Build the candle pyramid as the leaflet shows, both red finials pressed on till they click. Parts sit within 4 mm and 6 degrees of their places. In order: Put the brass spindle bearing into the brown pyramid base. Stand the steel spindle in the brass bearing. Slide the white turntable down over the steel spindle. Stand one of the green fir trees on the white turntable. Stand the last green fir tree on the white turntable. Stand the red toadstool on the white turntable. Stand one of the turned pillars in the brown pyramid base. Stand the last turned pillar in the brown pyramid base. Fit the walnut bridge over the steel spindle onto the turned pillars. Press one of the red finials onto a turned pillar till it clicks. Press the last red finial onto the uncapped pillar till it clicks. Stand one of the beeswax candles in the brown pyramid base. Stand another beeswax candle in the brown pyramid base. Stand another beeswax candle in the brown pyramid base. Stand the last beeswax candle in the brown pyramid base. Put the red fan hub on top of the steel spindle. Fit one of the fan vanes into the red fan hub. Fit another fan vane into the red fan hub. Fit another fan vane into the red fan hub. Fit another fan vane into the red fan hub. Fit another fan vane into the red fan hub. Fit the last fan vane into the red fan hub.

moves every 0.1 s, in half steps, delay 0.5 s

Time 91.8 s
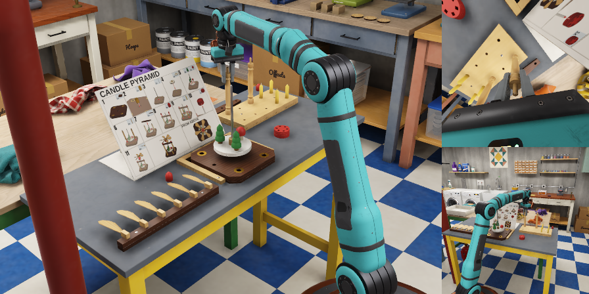C529 R499685711500600500405499470020

R519458433500500500500
R529466402
R535468383
R538470374
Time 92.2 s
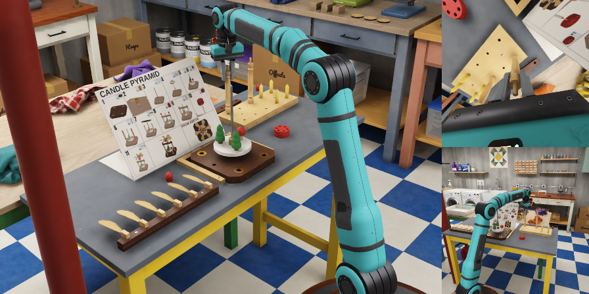C529 R499679711500600500405500470020

R538472374
R538474374
R537474371
R539472372500500500500
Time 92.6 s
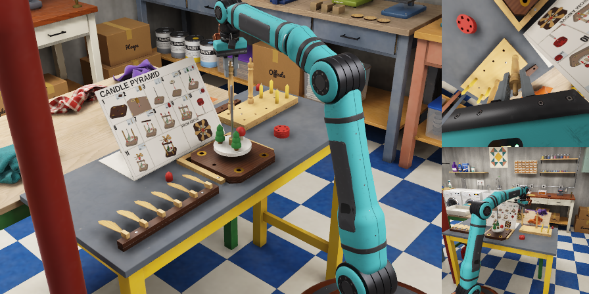C529 R504674696500600500405500470020

R537476377
R533486389
R525500416
R514516450
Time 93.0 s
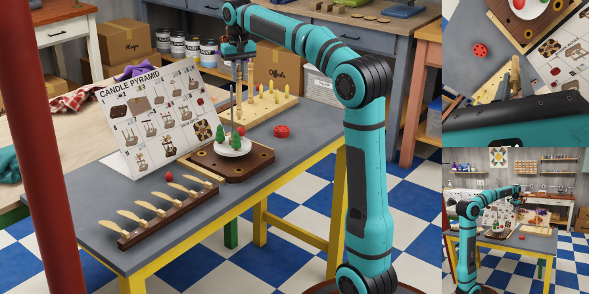C529 R511670673500600500405500470020

R507528479
R504534493
R503530497
R503522499
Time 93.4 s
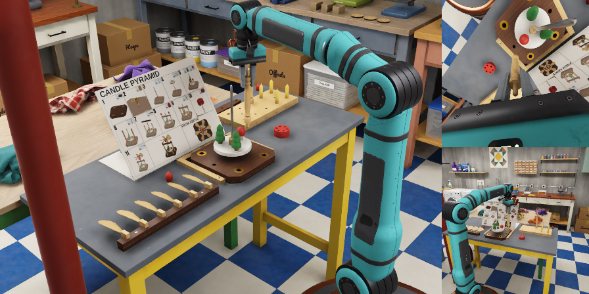C529 R517668651500600501405500470020

R501512498
hold
hold
hold
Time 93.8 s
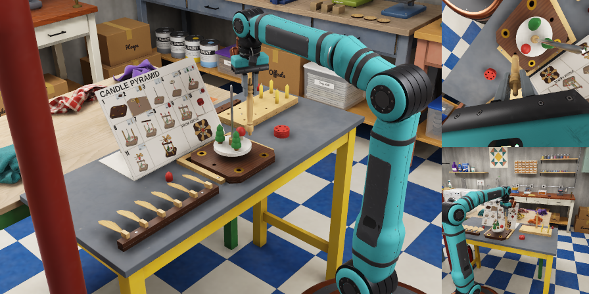C529 R518674650500600500405500470020

hold
hold
R502498501
hold
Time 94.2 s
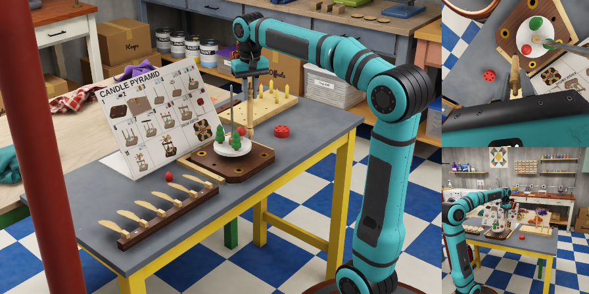C529 R517675650500600500405500470020

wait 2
R501514498
R501528496
R501532496
R501524496
R501518498500500500500
